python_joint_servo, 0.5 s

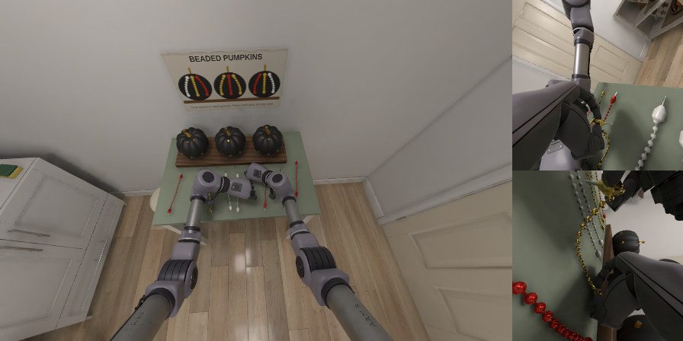R joints 30 -9 40 -123 35 49, 665 11 825, 68 2 -73, 13 98 15, 0, tips 14 36 108, 22 58 109, 5 44 68, -11 40 60, -27 38 55. L joints 23 0 62 -122 86 58, 525 25 868, 32 -39 -86, 36 89 -27, 1, tips 13 -34 108, 22 -55 110, 5 -45 63, -12 -43 56, -28 -40 51. Torso joints 575. Base. Head 0 60. Camera 227 0 1591, 50 0 -87, 0 -100 0
right.servo_j([0.525, -0.161, 0.703, -2.151, 0.613, 0.861])
right.gripper.move(0.000)
right.move_thumb(0.014, 0.036, 0.108)
right.move_index(0.022, 0.058, 0.109)
right.move_middle(0.005, 0.044, 0.068)
right.move_ring(-0.011, 0.040, 0.060)
right.move_little(-0.027, 0.038, 0.055)
left.servo_j([0.410, 0.002, 1.090, -2.121, 1.500, 1.007])
left.gripper.move(0.001)
left.move_thumb(0.013, -0.034, 0.108)
left.move_index(0.022, -0.055, 0.110)
left.move_middle(0.005, -0.045, 0.063)
left.move_ring(-0.012, -0.043, 0.056)
left.move_little(-0.028, -0.040, 0.051)
torso.move(0.575)
base.move(0.000, 0.000, 0.000)
head.move(0.002, 1.046)

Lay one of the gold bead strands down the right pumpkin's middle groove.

right.servo_j([0.546, -0.150, 0.820, -2.288, 0.792, 1.208])
right.move_thumb(0.016, 0.041, 0.105)
right.move_index(0.021, 0.052, 0.106)
right.move_middle(0.005, 0.044, 0.063)
right.move_ring(-0.012, 0.043, 0.056)
right.move_little(-0.027, 0.039, 0.051)
left.servo_j([0.431, 0.015, 1.122, -2.151, 1.570, 0.787])
left.gripper.move(0.000)
left.move_thumb(0.015, -0.041, 0.105)
left.move_index(0.022, -0.050, 0.107)
left.move_little(-0.028, -0.041, 0.051)
